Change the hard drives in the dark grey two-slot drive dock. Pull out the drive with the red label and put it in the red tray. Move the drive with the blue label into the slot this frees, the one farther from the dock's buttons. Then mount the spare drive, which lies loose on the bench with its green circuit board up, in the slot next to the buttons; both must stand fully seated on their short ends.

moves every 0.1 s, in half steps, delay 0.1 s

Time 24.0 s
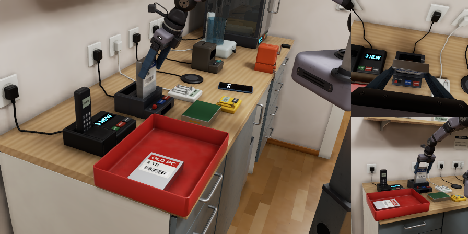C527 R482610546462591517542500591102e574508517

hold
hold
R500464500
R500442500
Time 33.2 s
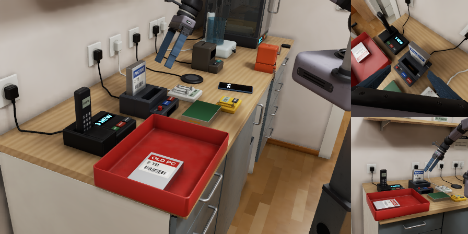C527 R496606551460585467467520592128e581511537

R548526503491466516500
R553530502491466516500
R553530502490466518500
R555532501492468519500
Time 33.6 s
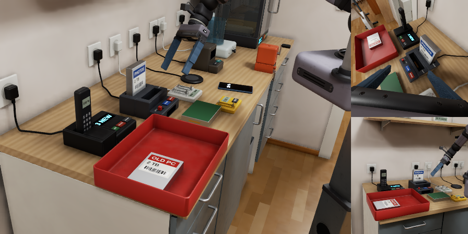C527 R507612551460577451442520579128e584516545

R559532501492468521500
R561534500494468521500
R562536498494468521500
R564536496494468521500
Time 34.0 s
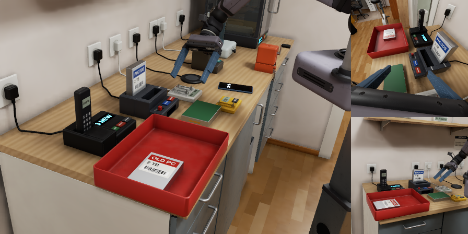C527 R520619551462568438422513562128e588523552

R566536495494470521500
R565532492494472521500
R554526492494478519500
R538518495495484513500
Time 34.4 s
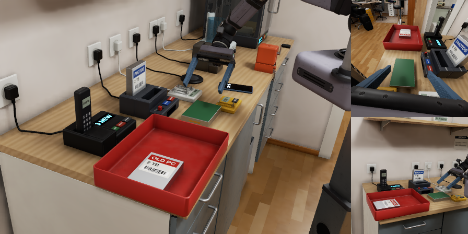C527 R533626550465559427411502545128e591531558

R519510496496492507500
hold
hold
hold
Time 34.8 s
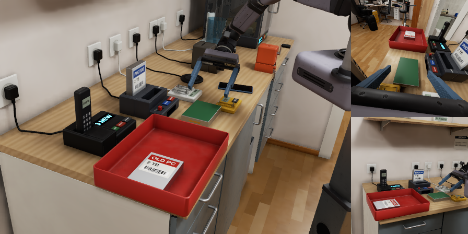C527 R535628550466557425409500541128e592533560

R500500500
hold
R502502500
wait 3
R492520480
R485540462
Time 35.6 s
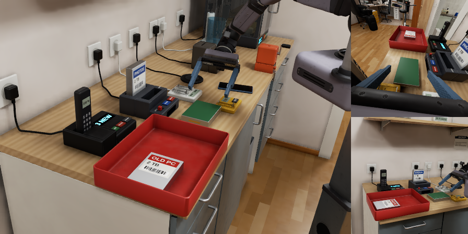C527 R535628549466557425409500542128e592534559

R484554456
R485556462
R489552473
R491542484
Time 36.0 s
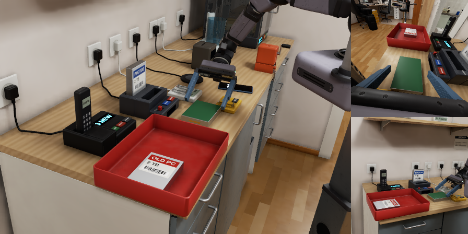C527 R532640540466557425409500541128e588541557

R496526491
hold
hold
R500498502500500500460
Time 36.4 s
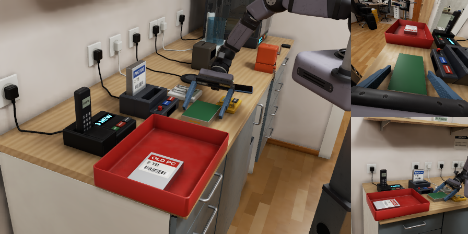C527 R532644539466557425409500541128e587543557

hold
hold
hold
R500496500
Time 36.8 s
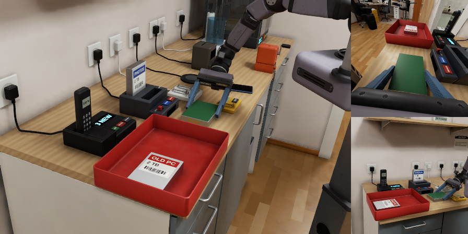C527 R532644539466557425409500541102e587543557

R500476500
R500452500502500498500
R500436498505500493500
R501430496509500485500
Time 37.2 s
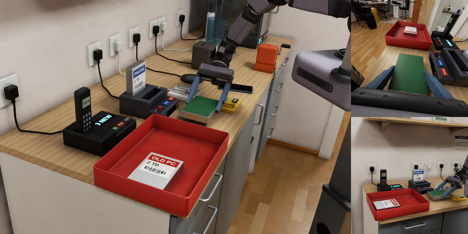C527 R531636539467560427409501542102e587534555

R497440495514502478500
R495456493519504475500
R495468493521504474500
R496472497523504474500
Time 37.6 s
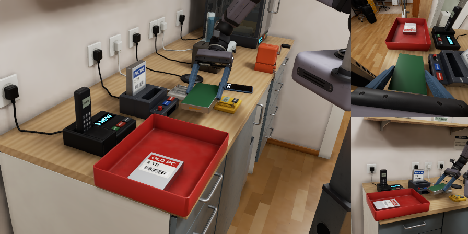C527 R531626538478575438412511545102e586517547

R496476501523506476500
R493476503525508478500
R493476503527506479500
R493478503527506477500
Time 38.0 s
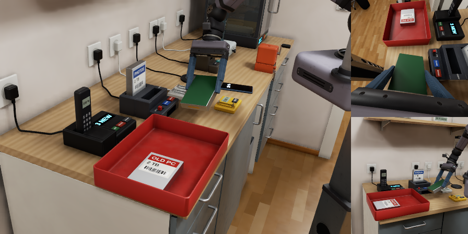C527 R529621538490589455416517552102e584508537

R495480503527508479500
R495482505527508479500
R497484504527508479500
R497486504527508477500
